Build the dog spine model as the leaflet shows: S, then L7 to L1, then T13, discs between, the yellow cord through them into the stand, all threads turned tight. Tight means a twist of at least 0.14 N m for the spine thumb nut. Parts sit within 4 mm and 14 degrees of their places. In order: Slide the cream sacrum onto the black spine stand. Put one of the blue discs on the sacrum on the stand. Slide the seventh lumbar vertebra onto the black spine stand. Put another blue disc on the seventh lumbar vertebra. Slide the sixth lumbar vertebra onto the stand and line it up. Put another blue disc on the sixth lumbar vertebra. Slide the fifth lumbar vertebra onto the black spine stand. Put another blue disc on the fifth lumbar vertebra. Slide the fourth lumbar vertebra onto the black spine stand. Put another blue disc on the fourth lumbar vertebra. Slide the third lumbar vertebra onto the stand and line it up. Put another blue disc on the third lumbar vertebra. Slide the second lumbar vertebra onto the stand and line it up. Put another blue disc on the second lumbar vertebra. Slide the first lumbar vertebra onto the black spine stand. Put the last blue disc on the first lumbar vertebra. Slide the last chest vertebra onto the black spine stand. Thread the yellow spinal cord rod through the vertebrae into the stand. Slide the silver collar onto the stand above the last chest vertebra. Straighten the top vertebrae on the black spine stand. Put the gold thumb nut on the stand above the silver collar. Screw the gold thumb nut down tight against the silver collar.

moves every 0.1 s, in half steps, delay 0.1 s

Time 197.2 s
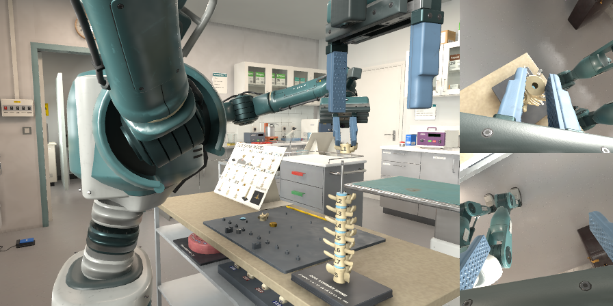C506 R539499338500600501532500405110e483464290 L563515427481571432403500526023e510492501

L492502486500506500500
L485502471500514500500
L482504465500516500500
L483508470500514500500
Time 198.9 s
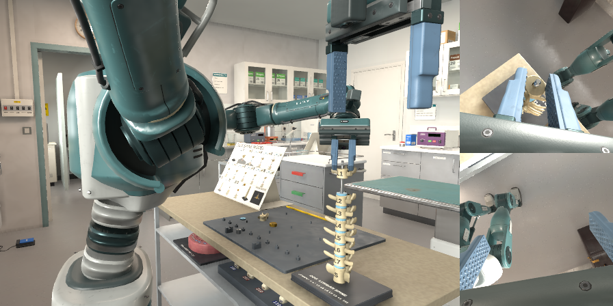C506 R539499338500600501532500405110e483464290 L559529420474571434407500536023e512500498

L500534500
L501516502
hold
hold
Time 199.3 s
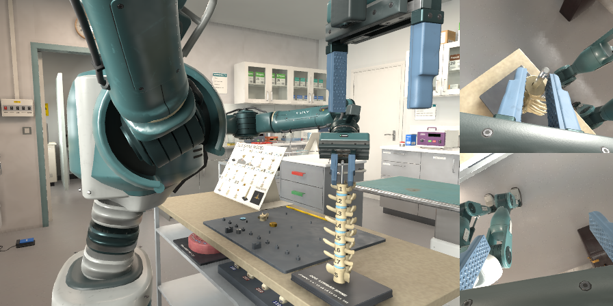C506 R539499338500600501532500405110e483464290 L559536420474571434407500536023e511504499

L500500500500500500510
hold
hold
L500500500
L503498503
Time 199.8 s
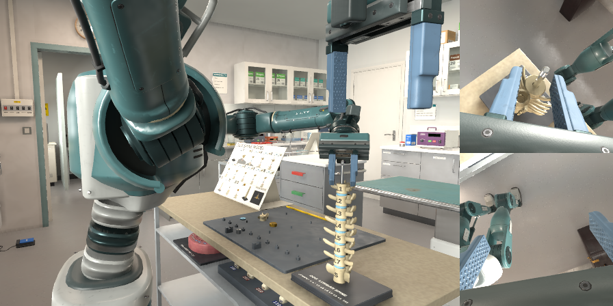C506 R539499338500600501532500405110e483464291 L559536420474571434407500536033e511504499

L507484518
L510470535500500500509
L506468559500496500500e485476530
L499480578501492502506
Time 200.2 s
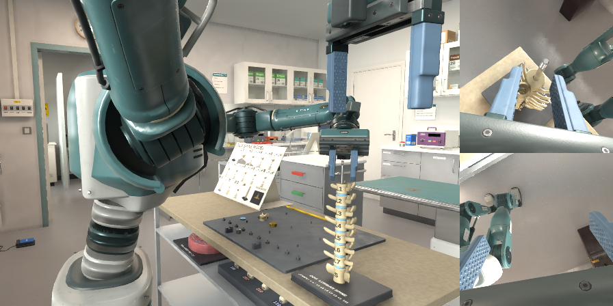C506 R539499338500600501532501405110e483464291 L560534423474571434407500536033e511503500

L483502591500486500500
L469524592500482500500
L460536591500480500500
L459538589500480500500
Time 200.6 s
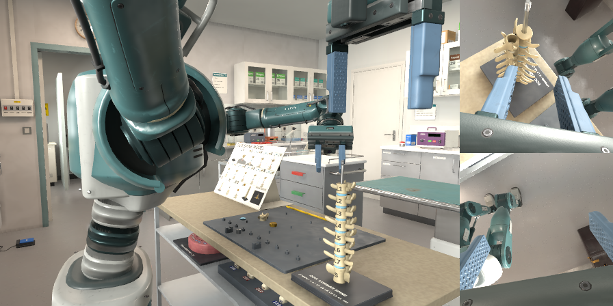C506 R539499338500600501532501405110e483464290 L557533442481571432404500527042e502502515

L457540591500480500500
L459540592501480502500
L459540592501480502500
L459540592500480500500e412508550
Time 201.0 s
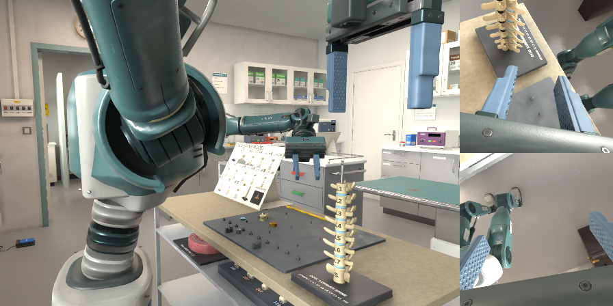C506 R539499338500600501532501405110e483464290 L550540458490571430401500514042e485507531

L459540592500480500500
L459540589500480500500
L457542591501480502500
L459540592501478502500
